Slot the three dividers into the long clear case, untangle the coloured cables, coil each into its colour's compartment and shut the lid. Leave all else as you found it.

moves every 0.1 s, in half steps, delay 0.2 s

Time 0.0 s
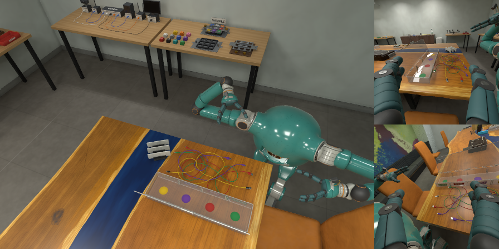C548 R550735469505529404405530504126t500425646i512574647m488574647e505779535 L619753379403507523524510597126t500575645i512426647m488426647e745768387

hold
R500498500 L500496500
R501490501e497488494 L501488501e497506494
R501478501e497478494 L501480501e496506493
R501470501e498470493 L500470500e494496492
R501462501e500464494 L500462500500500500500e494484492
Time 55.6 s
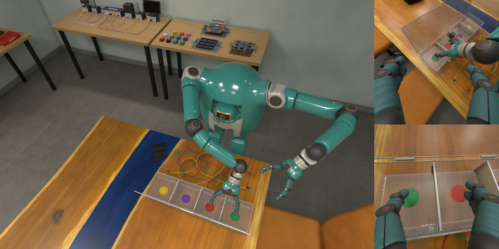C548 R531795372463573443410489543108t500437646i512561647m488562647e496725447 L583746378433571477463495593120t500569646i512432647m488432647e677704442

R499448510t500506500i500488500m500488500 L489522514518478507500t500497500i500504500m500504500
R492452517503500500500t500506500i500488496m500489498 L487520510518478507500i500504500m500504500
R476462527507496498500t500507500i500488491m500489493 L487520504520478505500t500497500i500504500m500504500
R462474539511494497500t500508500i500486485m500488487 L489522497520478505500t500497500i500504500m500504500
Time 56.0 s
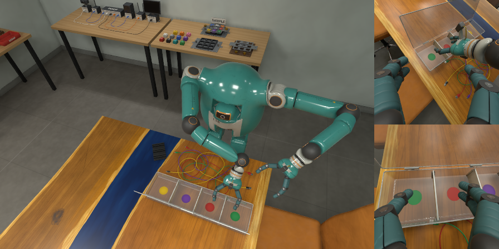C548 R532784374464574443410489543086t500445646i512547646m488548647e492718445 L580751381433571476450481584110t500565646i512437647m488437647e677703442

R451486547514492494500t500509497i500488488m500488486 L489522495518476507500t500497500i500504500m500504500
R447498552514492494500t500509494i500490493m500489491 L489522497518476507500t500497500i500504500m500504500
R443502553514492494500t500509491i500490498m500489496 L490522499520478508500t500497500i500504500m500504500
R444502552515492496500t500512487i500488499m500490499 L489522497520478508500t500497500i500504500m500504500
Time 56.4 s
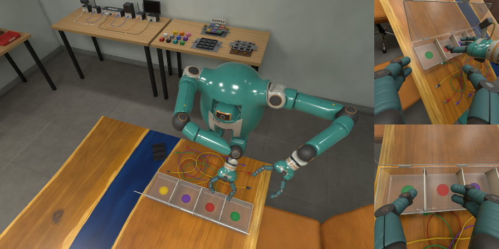C548 R523779384469579448408489537059t500455644i512530632m488532633e475713448 L578755380434571475437467571102t500561646i512442647m488442647e676707439

R444502552517492494500t500511489i500494499m500489499 L487522499520476505500t500497500i500504500m500504500
R444502552515490493500t500509493i500495499m500494499 L487522499520478505500t500496500i500504500m500504500
R443502553514492494500t500506498i500496500m500495500 L486522500518478507500i500504500m500504500
R443504553515492496500t500505500 L486522500518476507500t500496500i500505500m500505500
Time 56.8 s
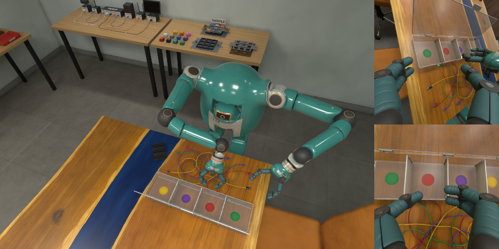C548 R511780396476586455405489530034t500469630i512520630m488520631e458711454 L575760380435572475429454553094t500558646i512447647m488447647e674711437

R444502552515492496500t500506500 L486522500520476505500t500496500i500505500m500505500
R443502553515492496500t500507500 L486522500520478505500t500496500i500505500m500505500
R443502553515490496500t500506500 L484522502518478507500t500496500i500505500m500505500
R444502552514490494500t500505500 L484522502520478508500t500496500i500505498m500505498
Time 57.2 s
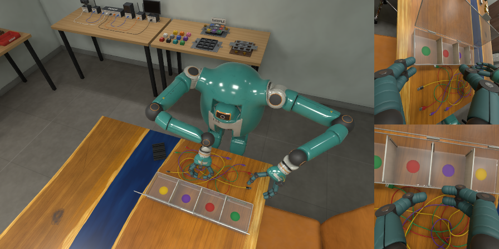C548 R499780408482591464403490523024t500476629i512516631m488517631e444709464 L572765380436572474424444532084t500553646i512452647m488452647e672716434

R444504552515492493500t500502499i500498499m500497499 L483522503520478508500t500496500i500505496m500505496
R444504552517492494500t500502500i500501500m500500499 L483522503518476507500t500496499i500505493m500505493
R444502552515492496500i500501500m500501500 L483522503520476505500t500496499i500504493m500504493
R444504552514492494500m500501500 L483522506520478505500t500496498i500504493m500504493
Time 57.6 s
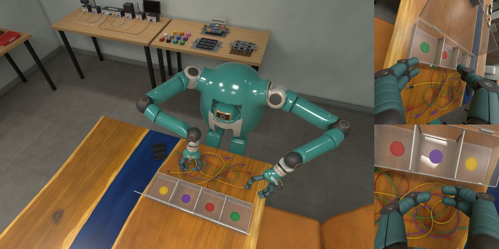C548 R486781420489596473401493515017t500481629i512516630m488516630e432706477 L568770381436573474423436510072t500548646i512459644m488459644e670722432

R454508545514492494500e471486550 L485518513517482505500t500496496i500504493m500504493e493530499
R464514534513494496500 L482514521513486504500t500495493i500505493m500505493e486576512
R469518529511494497500 L489514526511486505500t500495494i500505495m500505495e469644537
R473530524515496496500 L496516535513484504500t500495493i500505497m500505497e453676560
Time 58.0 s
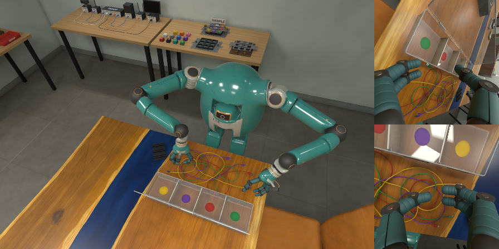C548 R476783431494598483400496508017t500482630i512517630m488516630e425704488 L565774383438574474426434489060t500543643i512465635m488465635e667732432

R479536516515498496500 L501516548511484503500t500496494i500504499m500504499e437662570
R489544509515500496500 L499512552509488503500t500496494i500504500m500504500e437624567
R494546503514500497500 L501508554507492501500t500496495i500505500m500505500e447588563
R499534499510500498500 L501504554504496501500t500496497i500505500m500505500e461560554
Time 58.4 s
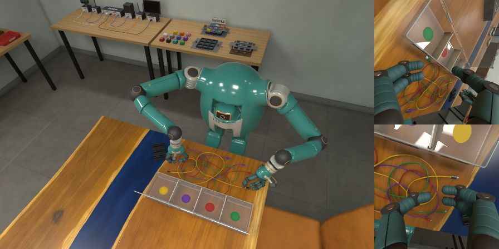C548 R470790436498600493400498505017t500482630i512517630m488516630e424707490 L563777392438574474430433475048t500536634i512471631m488471631e655766447

R500522500507500498500 L502504549501498501500t500496499i500505500m500505500e477540544
R501512501 L502504530t500496500i500505500m500505500e489522526
R500502500 Lt500497500i500505500m500505500
Lt500494500i500505500m500505500
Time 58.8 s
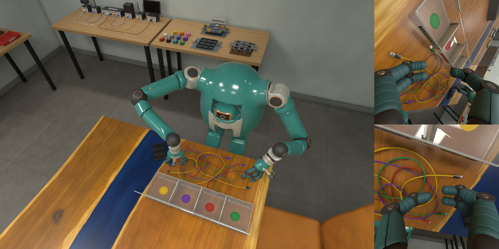C548 R470797436500600501400500505017t500482630i512517630m488516630e425710487 L564779403438574474432433471038t500531630i512476631m488476631e650776457

L499500499501500499500t500494500i500505500m500505500
L500500500t500494500i500505500m500505500
Lt500495500i500505500m500505500
Lt500495500i500505500m500505500
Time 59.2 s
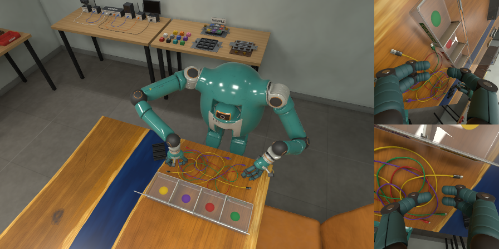C548 R470796436500600501400500505017t500482630i512517630m488516630e425710488 L564778403438574474432433471026t500525630i512482631m488482631e649776456

Lt500495499i500505500m500505500
Lt500495499i500505500m500505500
Lt500495500i500505500m500505500
Lt500495500i500505500m500505500
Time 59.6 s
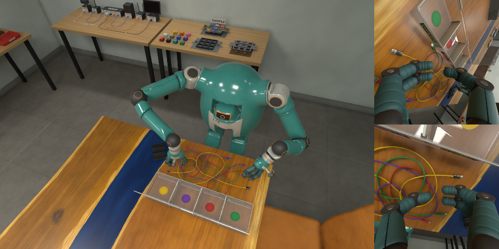C548 R470796436500600501400500505017t500482630i512517630m488516630e425710488 L564778403438574474432433471014t500519630i512488631m488488631e650776456

Lt500495500i500505500m500505500
Lt500495500i500505500m500505500
R501500499500502500500 Lt500495500
R508500500500512500500 Lt500495500
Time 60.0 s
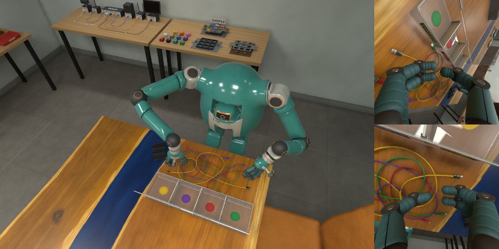C548 R470796436500600501400500505017t500482630i512517630m488516630e425710488 L564778403438574474432433471002t500513630i512494631m488494631e650776456

R518502498500526500500 Lt500495499
R528504497500544500500 Lt500498498i500502498m500502498
R535502495500556500500 Lt500491494i500508495m500508495
R538502495500560500500 Lt500484487i500514490m500514490
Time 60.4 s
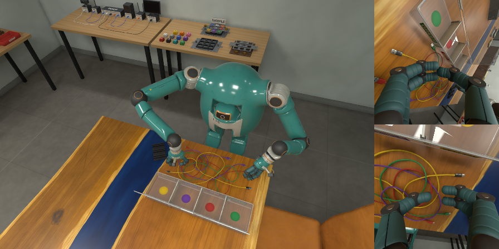C548 R473797436500600500402500520017t500482630i512517630m488516630e426712486 L564778403438574474432433471000t500508630i512496631m488496631e650776456

R538504495500562500500 Lt500482485i500515489m500515489
R538508495501564499500e519514474 Lt500491494i500507495m500507495
R535512492501564499500 Lt500497499i500502499m500502499
R532514490500560500500 Lt500501500i500499500m500499500
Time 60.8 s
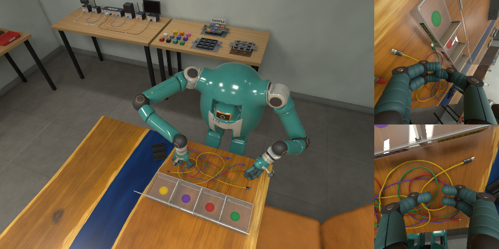C548 R481798435500600500421500561017t500482630i512517630m488516630e429715481 L564778403438574474432433471000t500502625i512501628m488501628e650776456

R530516490501554501500 Lt500502500i500499500m500499500
R521512493500540500500 Lt500503501i500498501m500498501
R511508497500524500500 Lt500503501i500497501m500497501
R504504499500512500500
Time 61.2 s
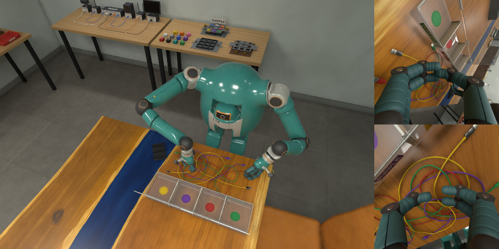C548 R488801432500600501454500589017t500482630i512517630m488516630e433719476 L564778403439574474432433471000t500505627i512498629m488498629e650775456

Lt500502501
R500500500
Lt500492495i500507496m500507496
Lt500484489i500514491m500514491
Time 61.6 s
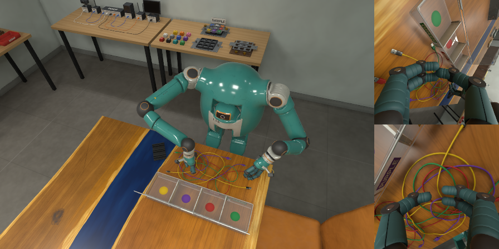C548 R489801432500600500461500592017t500482630i512517630m488516630e434720476 L564778403438574474432433471000t500507628i512496630m488496630e650775456

Lt500480484i500517487m500517487
R500504500 Lt500486489i500513491m500513491
R499520501500502500500 Lt500493495i500507495m500507495
R496536504 Lt500498498i500503498m500503498
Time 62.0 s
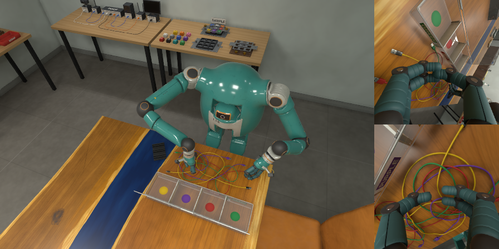C548 R489802432500600500461500592017t500482630i512517630m488516630e434720476 L564778403438574474432433471000t500501624i512500627m488500627e650775456

R497540503500502500500 Lt500501500i500501500m500501500
R500534500 Lt500502500i500499500m500499500
R500520500 Lt500505503i500496502m500496502
Lt500506503i500495502m500495502
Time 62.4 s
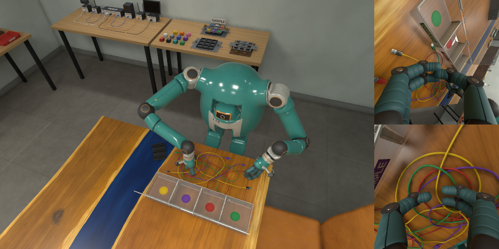C548 R488810433500600501462500593017t500482630i512517630m488516630e434725476 L564778403438574474432433471000t500504625i512499628m488499628e650776456

hold
R500500500
Lt500496498i500503498m500503498
R500504500 Lt500486491i500511493m500511493
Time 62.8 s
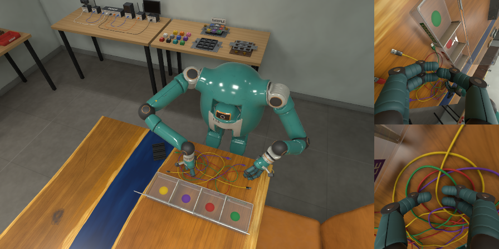C548 R488810433500600500462500593017t500482630i512517630m488516630e434725476 L564778403438574474432433471000t500509628i512495630m488495630e650775456

R500508500 Lt500480484i500518488m500517488
R500508500 Lt500484487i500514490m500514490
R500508500 Lt500490492i500510494m500510494
R500508500 Lt500494496i500506497m500506497
R500508500 Lt500497498i500503499m500503499
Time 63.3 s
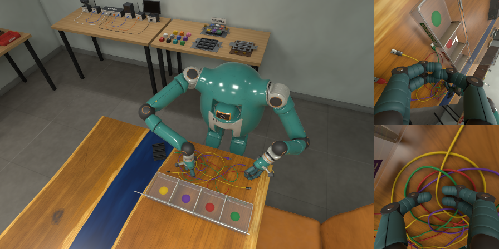C548 R488812433500600500462500593017t500482630i512517630m488516630e435726476 L564778403438574474432433471000t500502624i512500627m488500626e650775456

R500506500 Lt500501500i500499500m500499500
R500508500 Lt500503501i500497501m500497501
R500510500 Lt500506503i500495503m500495503
R500500500
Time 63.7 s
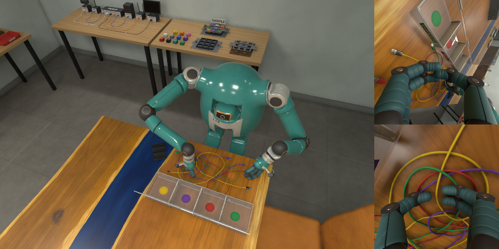C548 R488813433500600500462500593017t500483629i512517630m488516630e435727476 L564778403438574474432433471000t500504625i512499628m488499628e650775456

Li500496502
Lt500501501i500499500m500499500
Lm500501500
Lt500499501i500501500
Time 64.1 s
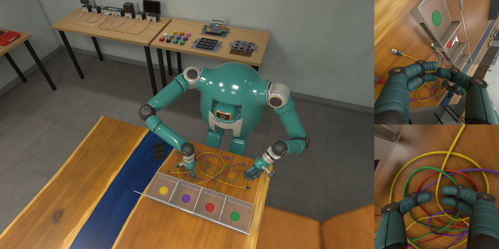C548 R488813433500600500462500593017t500483629i512517630m488516630e435727476 L564778403438574474432433471000t500509628i512494630m488494630e650776456

Li500502500
Rt500505500i500495500m500496500 Lt500493497i500506497m500506497
Lt500485489i500513492m500513492
Ri500495500m500496500 Lt500479482i500518486m500518486
Rt500504500i500495500m500496500 Lt500485488i500513491m500513491
Ri500495500m500496500 Lt500492494i500508495m500508495
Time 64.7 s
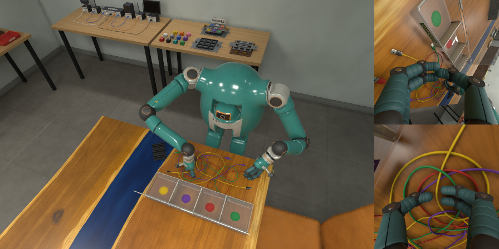C548 R488813432500600500462500593011t500486630i512513630m488513630e435727476 L564778403438574474432433471000t500503626i512499628m488499628e650775456

Rt500504500i500495500m500496500 Lt500498499i500502499m500503499
Rt500504499i500495500m500495500 Lt500501500i500500501m500500499
Rt500505499i500495500m500495500 Lt500502501i500498501m500498501
Ri500495500 Lt500505502i500496501m500496501
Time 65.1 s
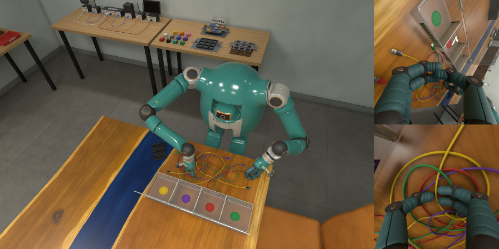C548 R488813432500600500462500593003t500489630i512508631m488509630e435727476 L564778403438574474432433471000t500503625i512500628m488500628e650775456

Rt500505500i500495500m500495500 Lt500505503i500495502m500495502
Rt500499499i500495499m500495500
Rt500499499i500495499m500495500
Rt500504497i500496497m500498498 Lt500496497i500503498m500504498
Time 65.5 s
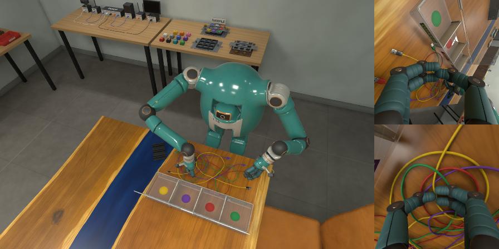C548 R488813433500600500462500593000t500491631i512505632m488504631e435727476 L564778403438574474432433471000t500507627i512496629m488496629e650775456

Rt500508496i500495497m500497497 Lt500487491i500512493m500512493
Rt500511494i500494495m500496496 Lt500480483i500518487m500518487
Ri500494496 Lt500484487i500514490m500514490
Rt500509495 Lt500490493i500509494m500509494
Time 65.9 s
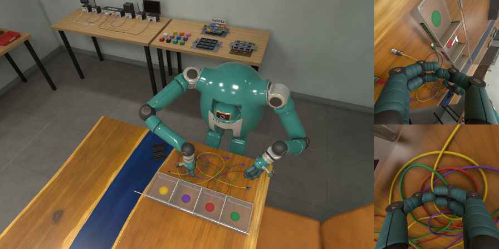C548 R488813433500600500462500593000t500490630i512503631m488502630e435727476 L564778403438574474432433471000t500504625i512499628m488499628e650775456

Lt500494496i500506497m500505497
R500496500 Lt500498499i500503499m500503499
R506482500 Lt500501500i500499500m500499500
R516468498 Lt500504501i500497501m500497501
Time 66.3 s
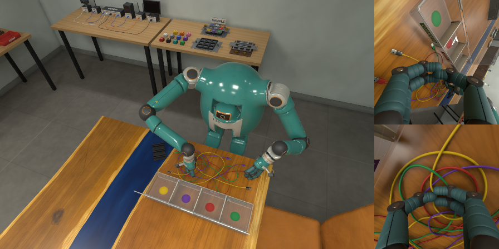C548 R488813433500600500462500593000t500492630i512503631m488502630e435727476 L564778403438574474432433471000t500502624i512500627m488500627e650776456

R531468494 Lt500506503i500495502m500495502
R542478491
R551488488
R555494486 Lt500496498i500503499m500503499
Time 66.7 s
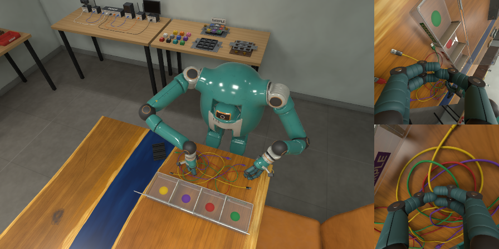C548 R493807432500600500462500593000t500492630i512503631m488503630e437725473 L564778403438574474432433471000t500507626i512496629m488496629e650775456

R555494486 Lt500487491i500511493m500511493
R552490484 Lt500480484i500517488m500517488
R552490481 Lt500484487i500514490m500514490
R551490482 Lt500490493i500509494m500509494
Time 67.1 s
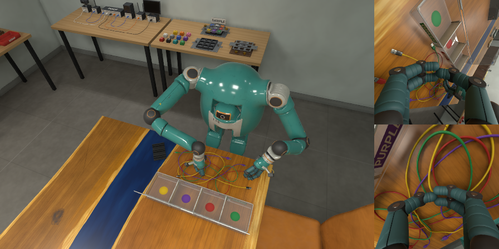C548 R505805429500600500462500593000t500492630i512503631m488503630e445727465 L564778403438574474432433471000t500504625i512499627m488499627e650775456

R545490485 Lt500494496i500505497m500505497
R534492488 Lt500498499i500502499m500502499
R517496494 Lt500501500i500499500m500500501
Lt500504502i500497502m500497502
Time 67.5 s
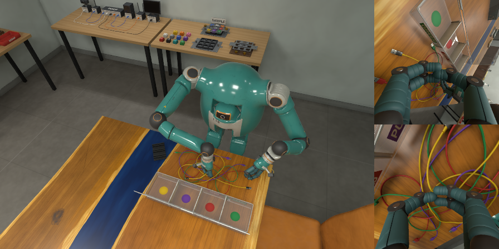C548 R515803425500600500462500593000t500492630i512503631m488503630e453727460 L564778403438574474432433471000t500502624i512500627m488499627e650775456

R500500500 Lt500507503i500495503m500495503
hold
R503500503500496500500 Lt500504502
R510494513500478500500 Lt500496498i500503498m500503498
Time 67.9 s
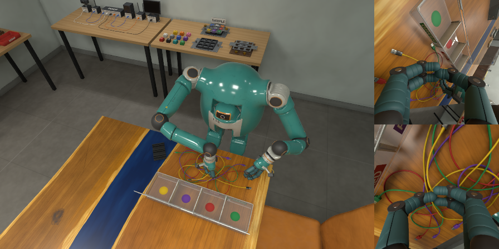C548 R516803424500600500462500593000t500492630i512503631m488503630e454727460 L564778403438574474432433471000t500508627i512496629m488496629e650775456

R519486524500458500500 Lt500486491i500512492m500511492
R529480534500442500500 Lt500479484i500518487m500518487
R530478535500432500500 Lt500483486
R524484527500422500500e511476489 Lt500489492i500510494m500510494
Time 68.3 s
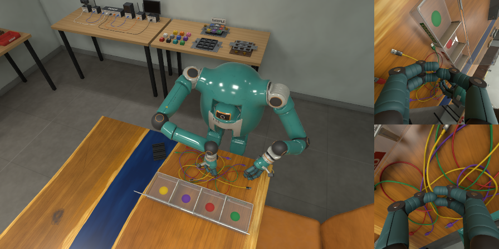C548 R520801428500600500443500582000t500492630i512503630m488503630e455725458 L564778403438574474432433471000t500504625i512499627m488499627e650775456

R517492514500416500500e511478489 Lt500493495i500506496m500506496
R513498504500416497500e510482490 Lt500496497i500503498m500503498
R510502501501416499500e508486491 Lt500500499i500501500m500501500
R508500500500414500500 Lt500503501i500498501m500498501
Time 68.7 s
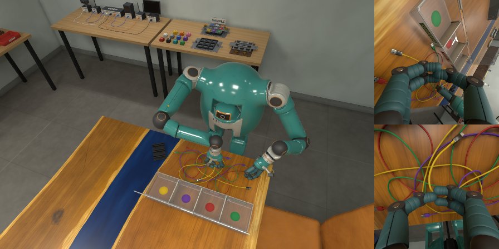C548 R525798433500600500406500535000t500492630i512503630m488503630e457720456 L564778403438574474432433471000t500502624i512500627m488500627e650776456

R507502498499414499500 Lt500506503i500495503m500495503
R506508497499414499500i500494496 Lt500506503i500494503m500494503
R504514493499414499500
R501520490499414499500 Lt500497499i500502499m500502499
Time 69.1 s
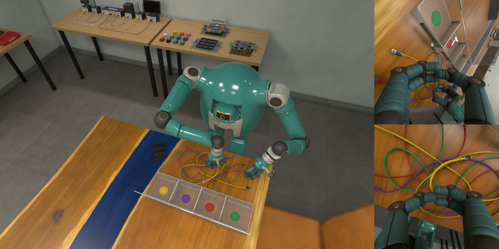C548 R526799433500600501404500471000t500492630i512503631m488503630e459718454 L564778403438574474432433471000t500506626i512497629m488497629e650776456

R500524489500414500500 Lt500487492i500511493m500511493
R500524489500418500500 Lt500480484i500518487m500518487
R498522490499430499500 Lt500483486
R500516494499452499500 Lt500489491i500510493m500510493
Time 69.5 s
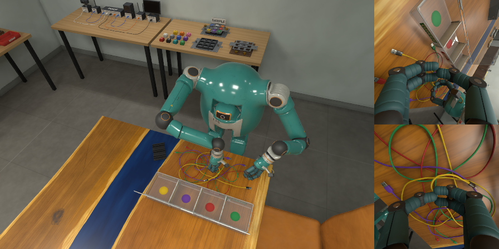C548 R527803430500600501441500419000t500492630i512503630m488503630e462719453 L564778403438574474432433471000t500504625i512498627m488498627e650776456

R500510497499472501500 Lt500493495i500506496m500506496
Lt500497498i500503499m500503499
R500500500500498500500 Lt500501500i500501500m500501500
Lt500503502i500498502m500498502
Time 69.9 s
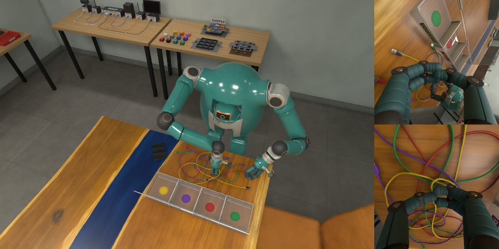C548 R527806429499600500469500405000t500492630i512503630m488503630e463720453 L564778403438574474432433471000t500502623i512500626m488500626e650776456

Lt500506503i500495503m500495503
R501500499500504500500 L501500499t500506503i500494503m500494503
R501500496500518500500 L506498497e494504503
R501500490500538500500 L510498493t500497499i500502499m500502499e492508506
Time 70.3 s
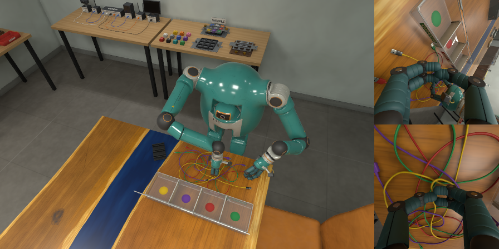C548 R526806429499600500469500405000t500492630i512503630m488503630e463720453 L564778403438574474432433471000t500507626i512497629m488497629e650775456

R501500484500560500500 L514496488t500487492i500511493m500511493e492508506
R503502483500576500500 L518496487t500479484i500518487m500518487e496504504
R504502482500582500500 L524496484t500483486e503498503
R503502480500584500500 L529496481t500489491i500510493m500510493
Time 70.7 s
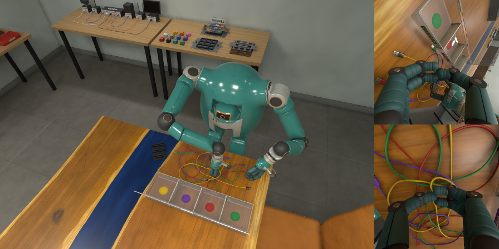C548 R527806427499600500438500421000t500492630i512502630m488503630e463721453 L566778401438574474432433471000t500504625i512498627m488498627e648777457

R501502479500586500500 L532494478t500493495i500506496m500506496
R500502477501584499500 L531492477t500497497i500503498m500503498
R501502476500574500500 L531492477t500500499i500501500m500501500
R508500477501556501500 L529494478t500503502i500498502m500498502
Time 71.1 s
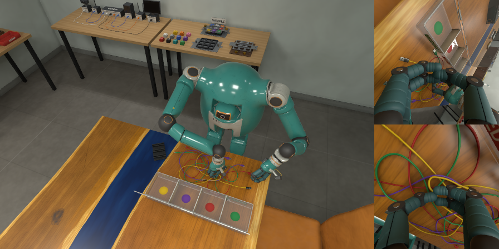C548 R527807422500600500403500474000t500492630i512502630m488503630e464725453 L573776397438574474432433471000t500502624i512500626m488500626e651775457

R521500478500512500500 L527496481t500506503i500495503m500495503
R535502478500472500500 L524494484t500506503i500494503m500494503
R541502481500454500500 L518496490
R542500485500450500500 L514498491t500498499i500502499m500502499
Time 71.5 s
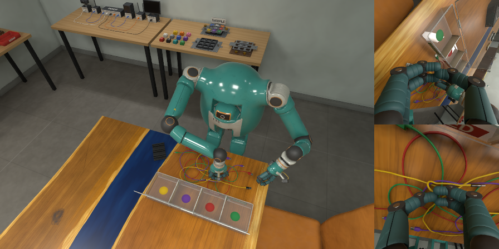C548 R530807417500600500400500499000t500492630i512502630m488503630e470726451 L579775392438574474432433471000t500506626i512497629m488497629e653773456

R544500489499442499500 L508498494t500487492i500511493m500511493
R544502492499434499500 L504498496t500480484i500518487m500518487
R544504495499432499500 Lt500483486
R541502498499438499500 Lt500489492i500510494m500510494
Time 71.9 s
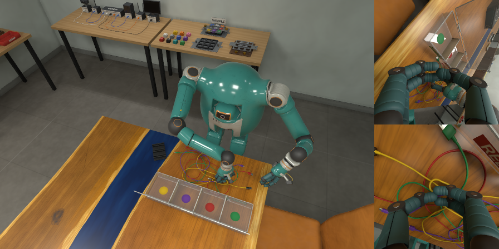C548 R540807414500600501409500458000t500492630i512502630m488503630e480726449 L582775391438574474432433471000t500504625i512498627m488498627e654772456

R531502500499454499500 Lt500493496i500506497m500506497
R520500500499470499500 L500500500t500497498i500503499m500503499
R508500500500486500500 Lt500500499i500501500m500501500
Lt500503501i500498501m500498501
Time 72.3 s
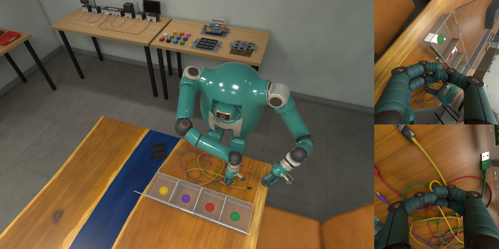C548 R548808413500600500433500426000t500492630i512502630m488503630e486726448 L582774390438574474432433471000t500502624i512500627m488500627e654772456

Lt500506503i500495503m500495503
Lt500506503i500494503m500494503
hold
Lt500501501i500499500m500499500
